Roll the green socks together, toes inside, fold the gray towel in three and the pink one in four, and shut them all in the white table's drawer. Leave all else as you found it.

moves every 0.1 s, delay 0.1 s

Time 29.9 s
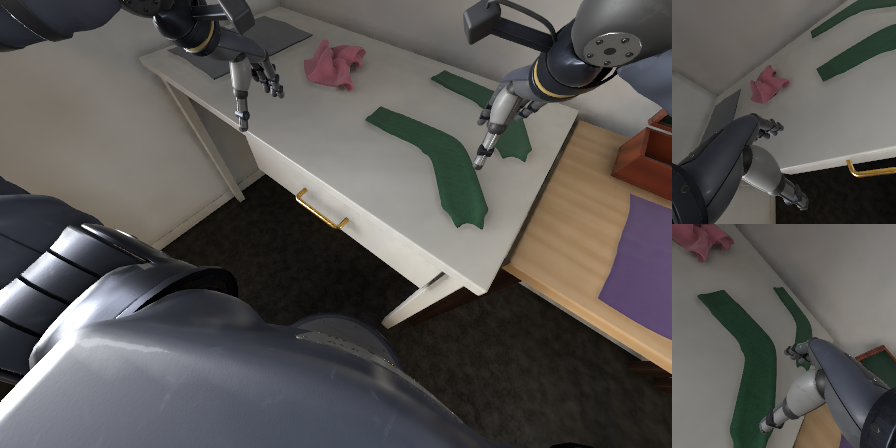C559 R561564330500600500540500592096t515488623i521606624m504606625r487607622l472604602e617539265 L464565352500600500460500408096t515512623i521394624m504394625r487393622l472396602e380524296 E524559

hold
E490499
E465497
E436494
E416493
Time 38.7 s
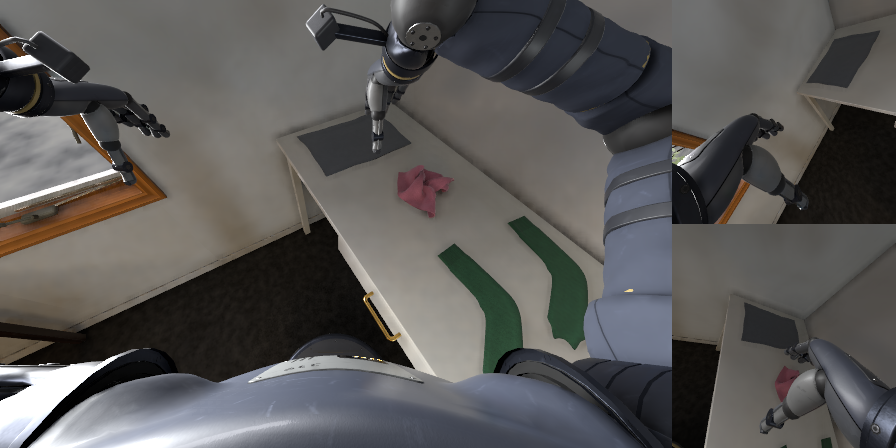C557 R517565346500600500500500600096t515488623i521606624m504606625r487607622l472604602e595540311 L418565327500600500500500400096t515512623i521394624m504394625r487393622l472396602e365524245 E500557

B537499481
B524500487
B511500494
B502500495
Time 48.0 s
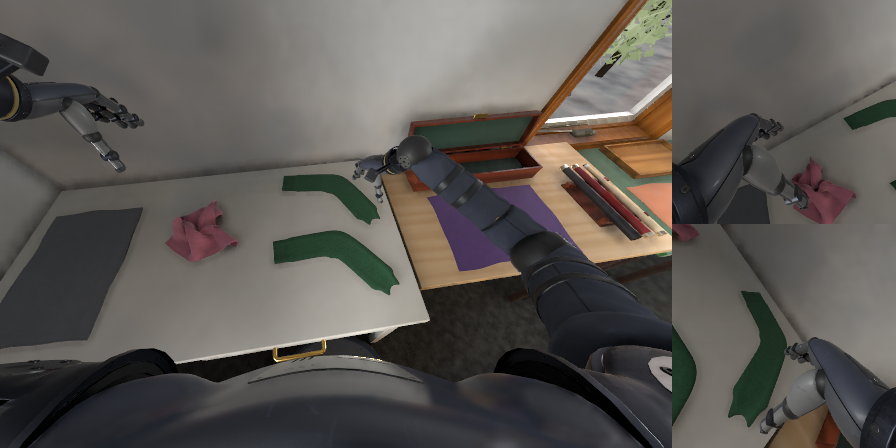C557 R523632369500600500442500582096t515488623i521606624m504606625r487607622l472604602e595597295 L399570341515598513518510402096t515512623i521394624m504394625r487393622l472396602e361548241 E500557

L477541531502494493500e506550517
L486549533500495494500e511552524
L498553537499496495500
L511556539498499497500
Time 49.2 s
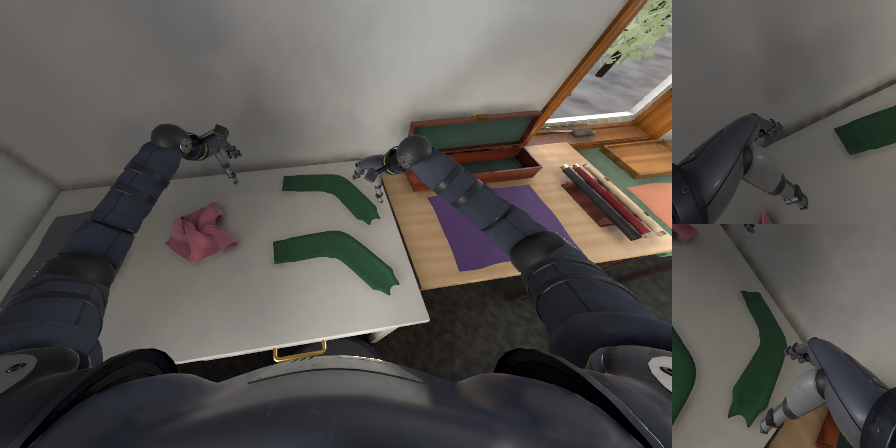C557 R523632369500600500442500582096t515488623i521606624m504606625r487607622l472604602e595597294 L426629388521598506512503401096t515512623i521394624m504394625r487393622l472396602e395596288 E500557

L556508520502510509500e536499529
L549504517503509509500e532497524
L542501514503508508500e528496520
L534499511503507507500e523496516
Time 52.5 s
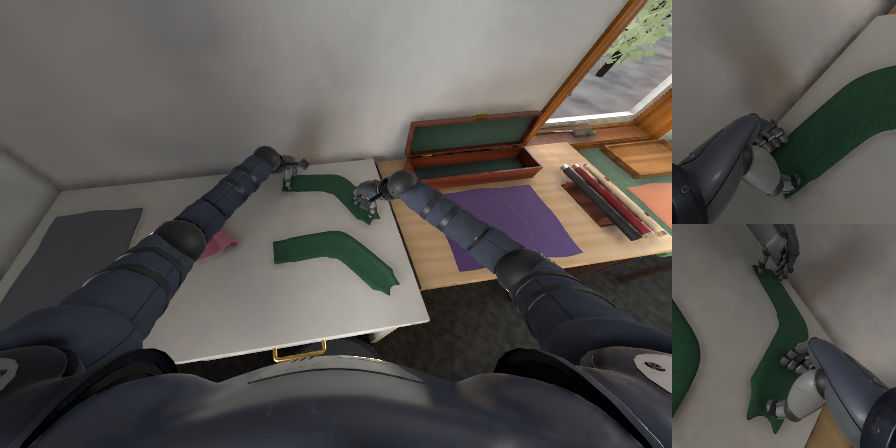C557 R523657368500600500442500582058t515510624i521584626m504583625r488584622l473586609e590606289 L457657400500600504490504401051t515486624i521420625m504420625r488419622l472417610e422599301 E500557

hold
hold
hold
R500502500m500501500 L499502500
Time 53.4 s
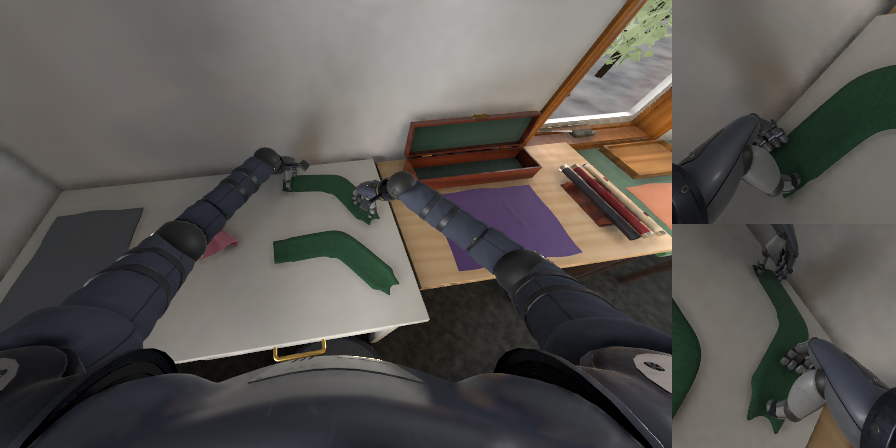C557 R523657369500600501442499582058t515510624i521583625m504583625r488584622l473586609e590606290 L457657400500600504490504401051t515486624i521420625m504420625r488419622l472417610e422599302 E500557

Rt500504500i500495501m500497501r500496500l500496500 L500503501t500496500i500504500m500504500r500504500l500502500
R500503500t500505500i500494501m500496501r500495500l500495500 Lt500495500i500505500m500505500r500505500l500503500
R500503501m500495501r500495500l500495500 L500502501i500505500m500505500r500505500
R500503501t500504500i500495500m500495500r500495500l500496500 L500502502t500495500i500505500m500505500r500505500l500503499
R500503501t500504500i500494500m500495500r500495500l500495500 Lt500496500i500505500m500505500r500505500
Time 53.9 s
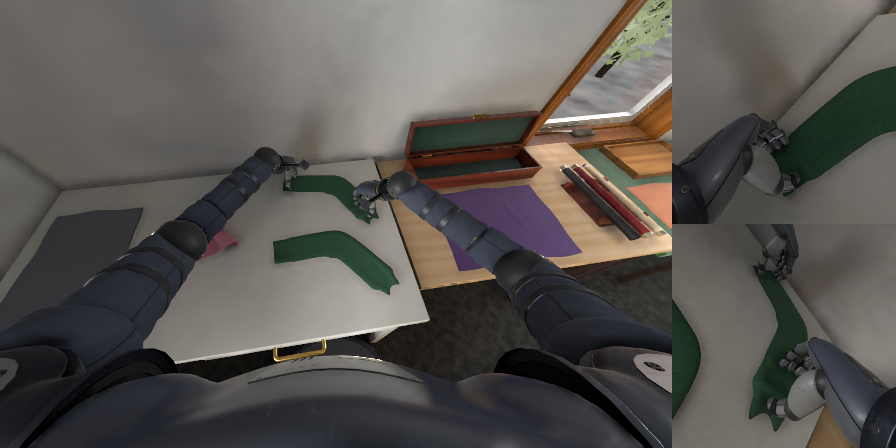C557 R523657369500600501442499582051t515514624i521579626m504580625r488579622l473581609e590606290 L457657401500600503490503401044t515484624i521425625m504424625r488424622l472420610e422599302 E500557

R500503501t500504500m500495500r500495500l500495500 L501502502t500496500i500505500m500505500r500505500l500504500
R500503501t500504500i500494500m500495500r500495500l500495500 Lt500495500i500505500m500505500r500505500l500506500
Rt500504500i500494500m500495500r500495500l500495500 L500502502t500495500i500505500m500505500r500505500
R500503501t500505500i500494500m500495500r500495500l500495500 L500502502t500495500i500505500m500505500r500505500l500505500
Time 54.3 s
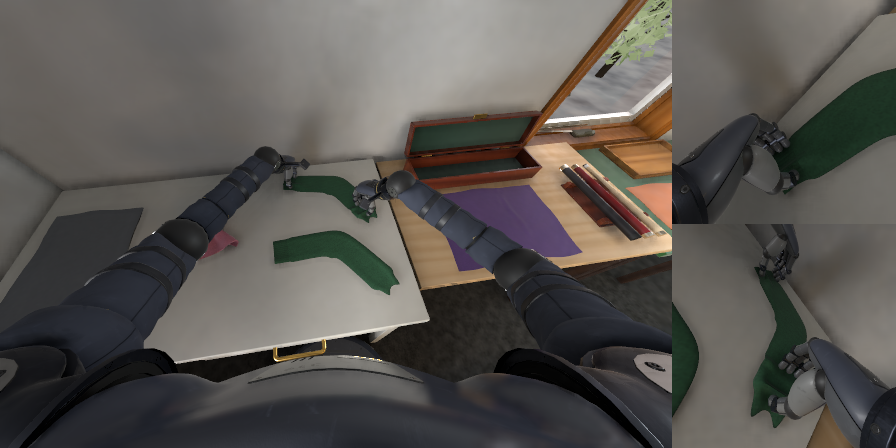C557 R522657369500600501442499582041t515518625i521573626m504574625r488572622l473574609e590606290 L457657401500600504490504401034t515480625i521432625m504431625r488431622l472426609e423599302 E500557

Rt500505500i500494500m500495500r500495500l500495500 Lt500495500i500505500m500505500r500505500l500505500
R499503501t500505500i500493500m500495500r500495500l500495500 L501502502t500495500i500506500m500505500r500505500l500505500
Rt500505500i500493500m500495500r500495500l500495500 Lt500494500i500506500m500505500r500505500l500505500
Rt500505500i500493499m500495500r500495500l500495500 L500502502t500494500i500506500m500505500r500505500l500505500
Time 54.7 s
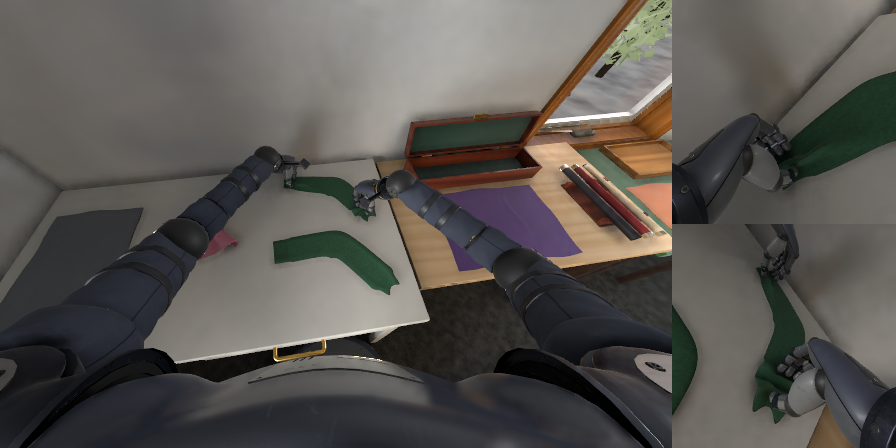C557 R522657370500600501442499582029t515523625i521566626m504568625r488566622l472568609e589606290 L457657402500600504490504401023t515476625i521438626m504438626r488437622l472432609e424599303 E500557

R500504501t500506500i500492499m500495500r500495500l500495500 L500502502t500494500i500506500m500505500r500505500l500505500
Rt500506500m500495500r500495500l500495500e500498503 Lt500494500i500506500m500506500r500505500l500505500
R499503501t500506500i500495500m500495500r500495500l500495500 L500502502t500494500i500506500m500506500r500505500l500505500
Rt500506500i500495500m500495500r500495500l500495500 Lt500493499i500507499m500506499r500505500l500505500
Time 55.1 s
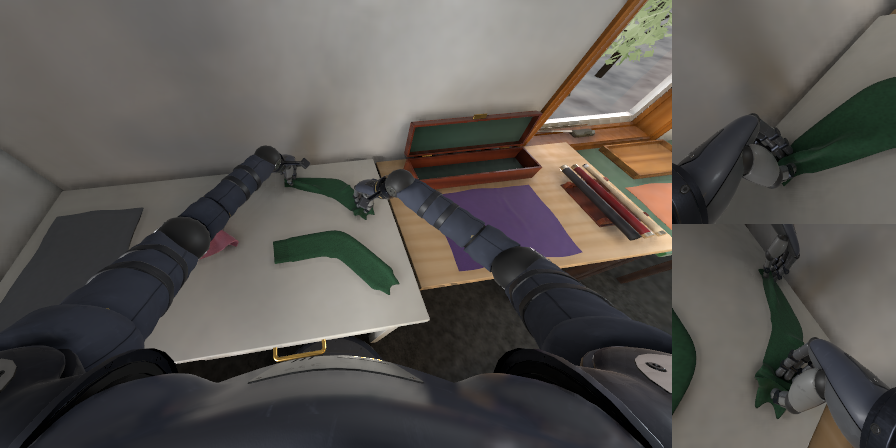C557 R522657370500600500442500582017t515529625i521559625m504561625r488560622l472562609e589605291 L457657402500600504490504401010t515469625i521445626m504444626r488443622l472438609e424598303 E500557

R499503501t500506500i500495500m500495500r500495500l500495500 L500502502t500493500i500507499m500506500r500505500l500505500
R500503501t500507500i500494500m500495500r500494500l500495500 L500502502t500494500m500505500r500506500l500505500
R500503501t500507499i500494499m500495500r500494500l500494500 L500502502t500497500m500506500r500506500l500505500
R499504501t500507499i500493499m500495500r500494500l500494500 Lt501489497i499505498m500503498l501507500
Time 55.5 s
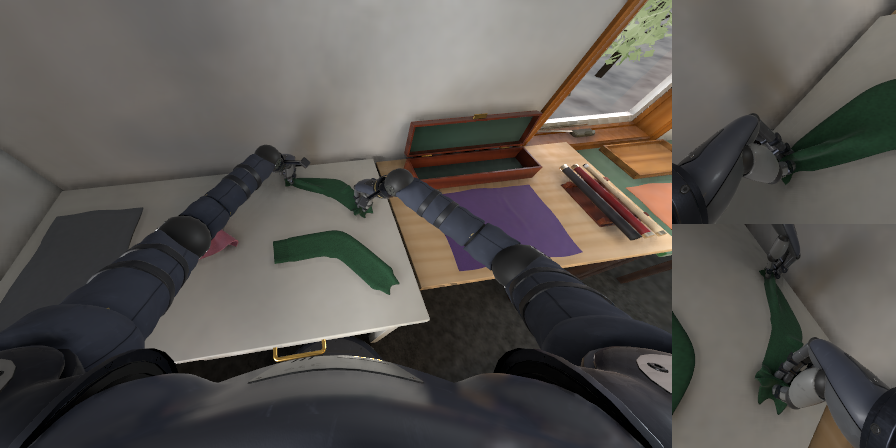C557 R521657371500600500442500582005t515535625i521554626m504556625r488553622l472555609e589605292 L457657403500600504490504401001t515467626i521451625m504449626r487450622l472445609e425598304 E500557

R499504502t500507499i500493498m500495500r500495499l501495500 L500503502t501481494i499508497m500505497
Rt500503499m500495499 Lt502475491i499511495m500506496
Ri500498499m500494500 Lt502476492
Rt500509498i499496499m500499499r500499500 Li498511495
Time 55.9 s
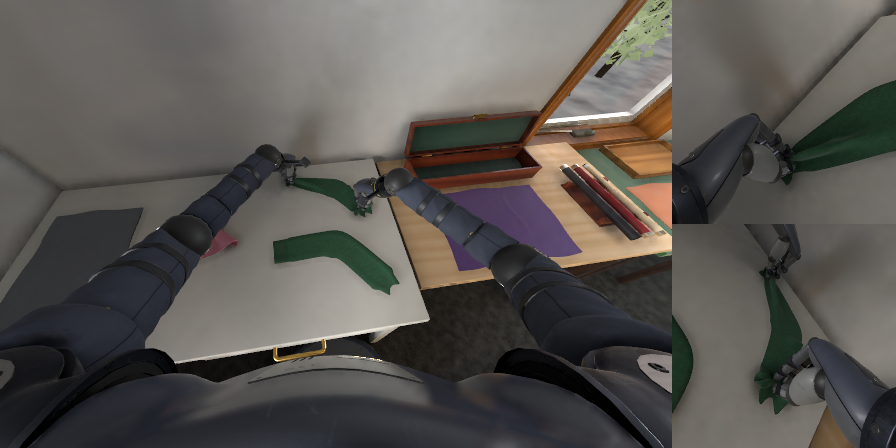C557 R521657371500600500442500582001t515535626i522551626m504552626r488548621l472550610e589605292 L457657403500600504490504401000t515466626i522451625m503450626r488453622l473451609e425598304 E500557

Rt501516495i499493497m500498498
Rt502522493i498490496m500497497 L499502501
R501502500t502522492i499489496 L499501500
R502492496 L499490496
R503479491 L499478490e479499494
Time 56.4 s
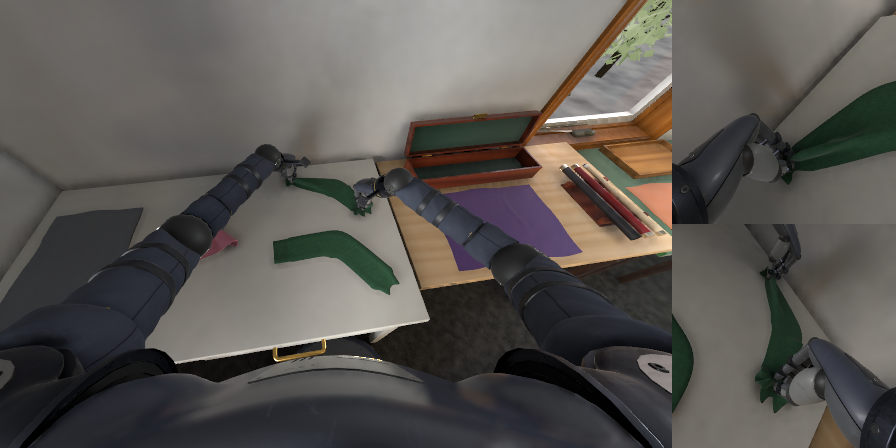C557 R521656371500600500442500582000t515538625i522552626m503551625r487547622l473549609e589604291 L457656403500600504490504401000t514464625i521450625m503450626r488453622l473451609e424598303 E500557

R503469487m501495498 L499470486
R504468487t502520493 L499469485
R503480491 L499479491
Ri497488495
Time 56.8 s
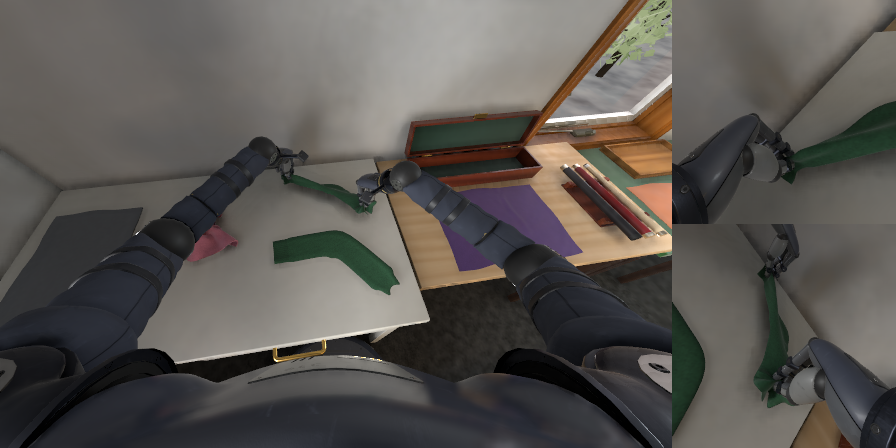C557 R523646366500600500442500582000t515538625i523551626m504551625r488547622l473549609e594602290 L457646398500600504490504401000t514464625i521450625m503450626r488453622l473451609e416597301 E500557

Rt502520492m500494497 L501500501
Rt502520492
hold
hold
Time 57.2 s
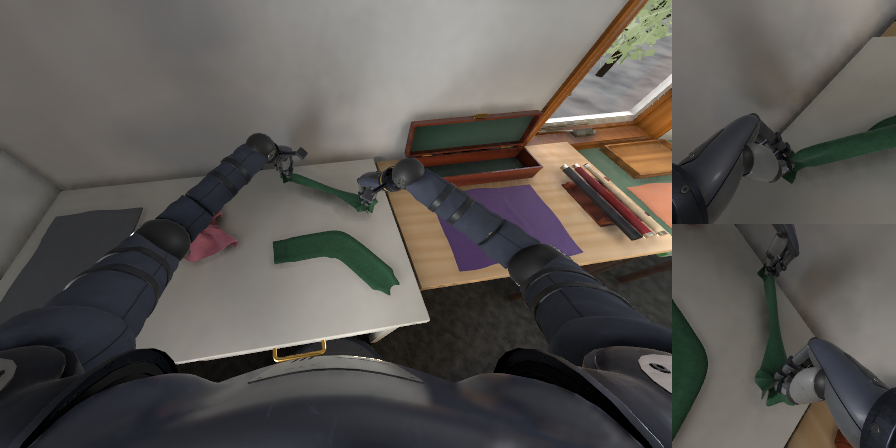C557 R523644365500600500442500582000t514540625i521553626m503551626r488547622l473549609e595602290 L457644397500600504490504401000t514464625i521450625m503450626r488453622l473451609e415597300 E500557

R500499500 L500499499
R501499500
hold
hold
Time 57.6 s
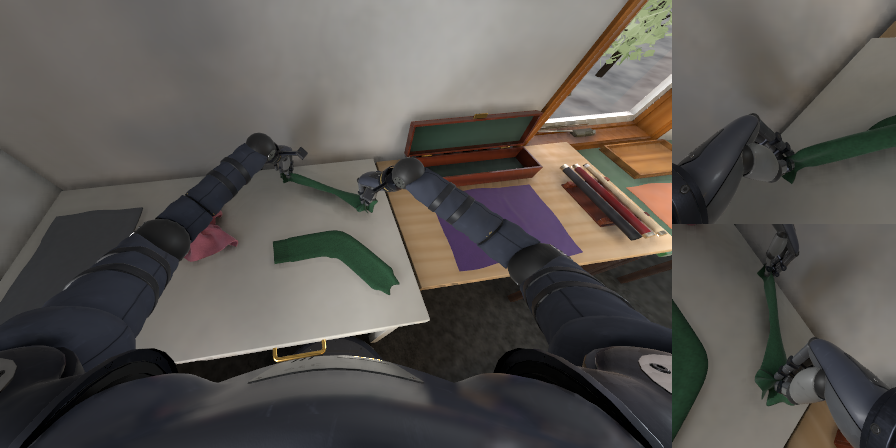C557 R523644365500600500442500582000t514540625i521553626m503551626r488547622l473549609e595602290 L457644397500600504490504401000t514464625i521450625m503450626r488453622l473451609e415597300 E500557

hold
hold
hold
R501492485 L501491479
R503483470 L502483459
